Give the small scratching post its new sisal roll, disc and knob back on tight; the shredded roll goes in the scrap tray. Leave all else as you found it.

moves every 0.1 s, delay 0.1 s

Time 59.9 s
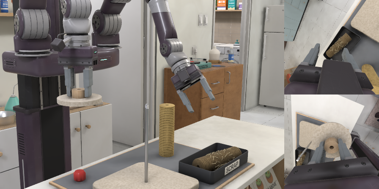C512 R457558495500600500403500523039e431453539 L550573543542574447420557516070e504473602

L489475513484490501500
L488477514483491501500
L487480516483491501500
L486483517483492502500
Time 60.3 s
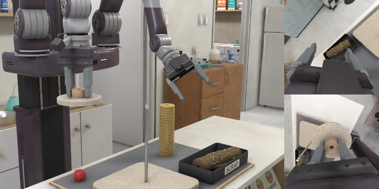C512 R457558495500600500403500523039e431453539 L545563548549561437418557491090e499466607

L484486518483492502500
L483490520483493502500
L481495523482494503500
L479499525482494503500
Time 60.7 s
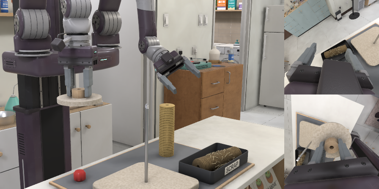C512 R457558495500600500403500523039e431453539 L539558556554546430418549469090e496465611

L479503525482494503500
L480506523482495503500
L482509521482496503500
L484511519481496503500e508540489
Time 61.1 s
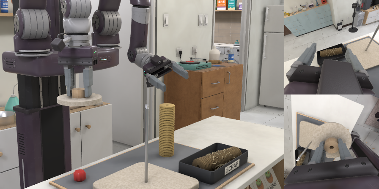C512 R457558495500600500403500523039e431453539 L530560566558531424419534452090e496472610

L486513517481497503500
L488517515481498503500
L491520512481498503500
Re500499500 L493523510482498504500e498551502
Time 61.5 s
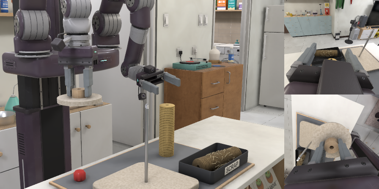C512 R458558495500600500403500523039e430453539 L525566572560513421420516442090e499489607

Re500499499 L495521506485499503500e495542507
R499499501e501499499 L497517504489500502500e495530507
Re501499499 L498509502e498516504
Re501499499 L499503502e499504502
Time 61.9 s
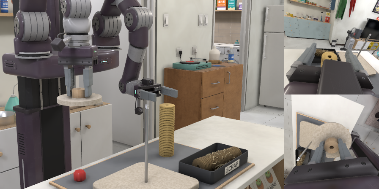C512 R457557495500600500403500523039e430453539 L523574574560500420420501440090e498507608

hold
hold
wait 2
L500499500
hold
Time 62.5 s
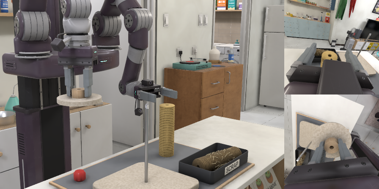C512 R457558495500600500403500523039e431453539 L523574574560500420420501440090e497508608

L500500500
hold
hold
hold
L500507501499500500488
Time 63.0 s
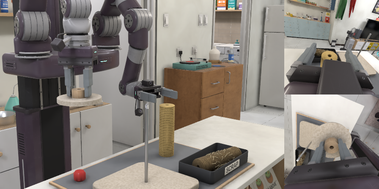C512 R457558495500600500403500523039e431453539 L523575573560500420420501440090e497508608

Re500499500 L501516500e497515504
L503530498
L504540497
Re500499500 L504539496501500501500e496535505
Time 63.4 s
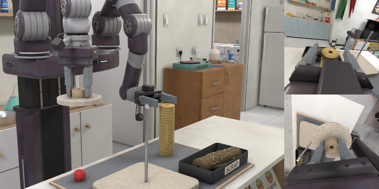C512 R457557495500600500403500523039e431453539 L524581573560499420420500440078e497515609

L504531495
L504522495
L504515496
L502508498
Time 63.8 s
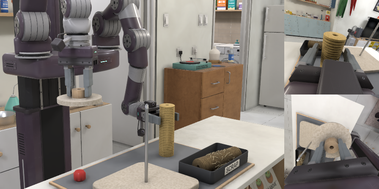C512 R457558495500600500403500523039e431452539 L526595570560499420420500440078e496528611

hold
hold
L500499501500500500460
L500499501500500500460
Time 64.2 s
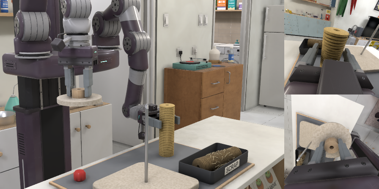C512 R457558495500600500403500523039e431452539 L527597569560500420420500440078e496529610

L500499501500500500460
L499499501500500500490
L499499501499500500490
L499499501499500500490
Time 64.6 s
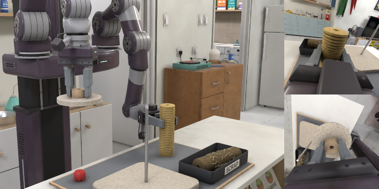C512 R457558495500600500403500523039e431452538 L527597569560500420420500440055e496529610

hold
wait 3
L500492501
L500483501
L500469499500500500500
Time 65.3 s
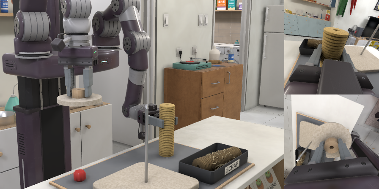C512 R458558495500600500403500523039e431452538 L527596569560500420420500440055e496529610

L499457496
L497450490499502499500
L495449485499504499500
L493451478499505499500
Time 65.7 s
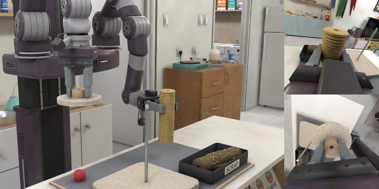C512 R457558495500600500403500523039e431452538 L526581567559501420420500441055e495512609

L492453473499506499500
L491456468499507499500
L490458465499508499500
L488462463499508500500
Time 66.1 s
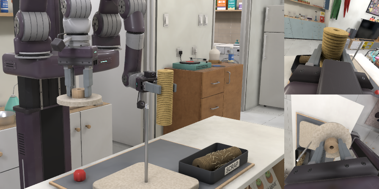C512 R457558495500600500403500523039e431452538 L523560555552501414414500448055e490490608

L487464461499507500500
L487466461500507500500
L487466460500507500500
L487466460500507500500
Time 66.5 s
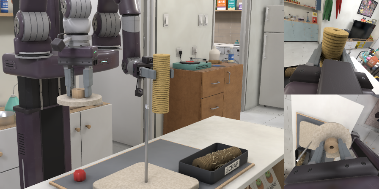C512 R457558495500600500403500523039e431452539 L518547540544500410410500456055e485481607

L488466461500506500500
L488467462500506499500
L489469465499506499500
L492477474500504500500
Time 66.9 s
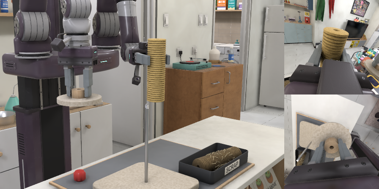C512 R457558495500600500403500523039e431452539 L513534523536500407407500464055e481473607

L495484484500502500500
L497491494
hold
hold
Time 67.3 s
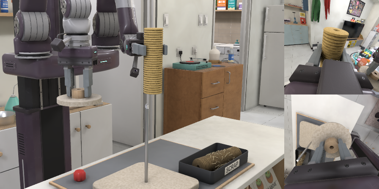C512 R457558495500600500403500523039e431452539 L510527514532500405405500468055e479470606

hold
hold
hold
L500499502
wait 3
L498499497500501500500
L496499490500502500500
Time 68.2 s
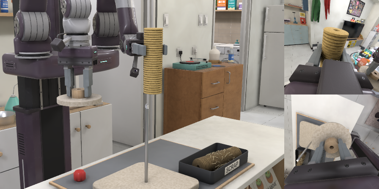C512 R457558495500600500403500523039e431452539 L510527515532500405405500468055e479470606

L493499479500503500500
L491499472499503500500
L491500473500503500500
L492502479500503500500
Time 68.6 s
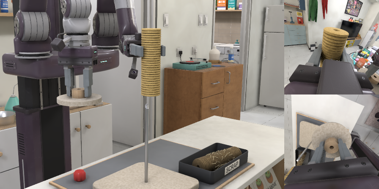C512 R457558495500600500403500523039e431452539 L508527506529500404404500471055e479473602

L494504488
L497505495
L499503499500501500500
hold
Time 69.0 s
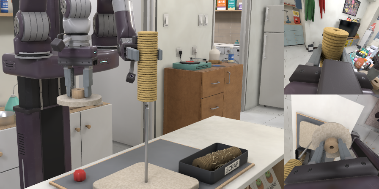C512 R457558495500600500403500523039e431452539 L505529499526500404404500474055e479476598

hold
hold
L499499502
L499501502
L500502502
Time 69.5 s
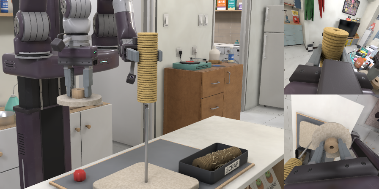C512 R457558495500600500403500523039e431452539 L505530499526500403403500474055e479477598

L500503502
L500503502
L499504502
L499503502
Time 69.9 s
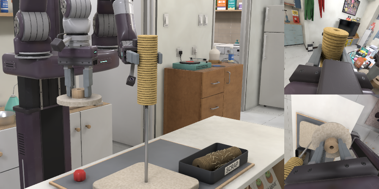C512 R457558495500600500403500523039e431452539 L505532499526500403403500474055e479478597

L499503502
L500502502
hold
hold
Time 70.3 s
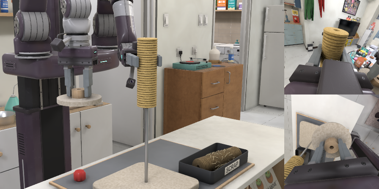C512 R457558495500600500403500523039e431452539 L505534499526500403403500474055e479479596

hold
L500506502
L499516502
L499531502
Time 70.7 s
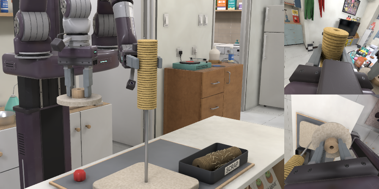C512 R457558495500600500403500523039e431452539 L505536499526500403403500474055e479480596

L500543501
L500551502
L500554502
L499555502
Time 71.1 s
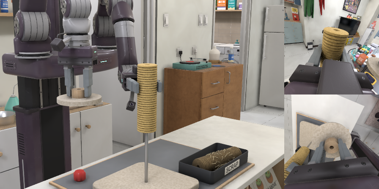C512 R457558495500600500403500523039e431452539 L505554499526500403403500474055e481494591

R501499502 L499555502
R508499503501498500500 L500554502
R517499505501495500500 L500551503
R532499507500491500500 L500541503
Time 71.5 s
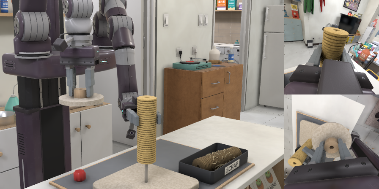C512 R460558496500600500402500521039e431453539 L505577499526499403403500474055e482515587

R545499510500488499500 L499531503
R552499513500487499500 L499520502
R554499514500488499500 L499513502
R555500513500488499500 L500505502
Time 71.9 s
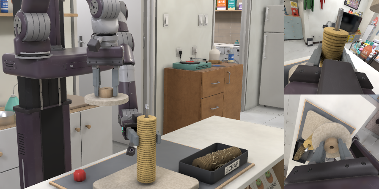C512 R478558499499600501400499504039e440456539 L505590499526500403403500474055e482529587

R553500512500489499500 L500502502500500500525
R545500511500491499500
R534501509500493499500
R521503506
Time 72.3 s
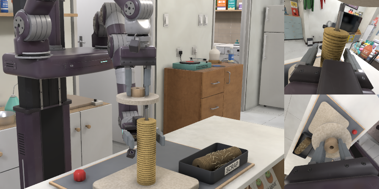C512 R499558503499600501401499490039e452463540 L505591499526500403403500474080e482531587

R511504504499498499500
R505502502
hold
hold
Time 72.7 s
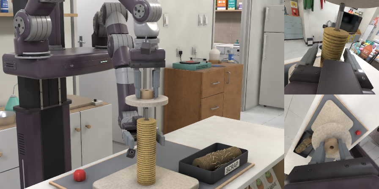C512 R503560504500600500401500487039e456467540 L505591499526500403403500474080e482531587

hold
R499499501
R499501501
R499503501
R499504501
R499504502
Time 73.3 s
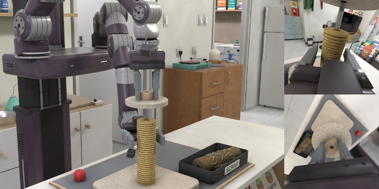C512 R503562503500600500401500487039e456467540 L505591499526500403403500474080e482531587

R500504502
R500504502
R500504501
R499504501
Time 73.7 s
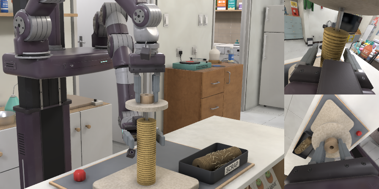C512 R503564504500600500401500487039e457468540 L505591499526500403403500474080e482531587

R499504501
R499504502
R499506502
R500506501
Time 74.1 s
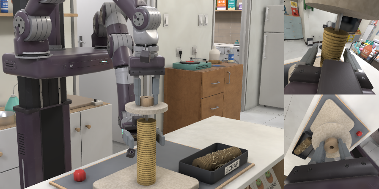C512 R503566504500600500401500487039e457469539 L505591499526500403403500474080e482531587

R500504501
R500503502
R499504502
R499504502
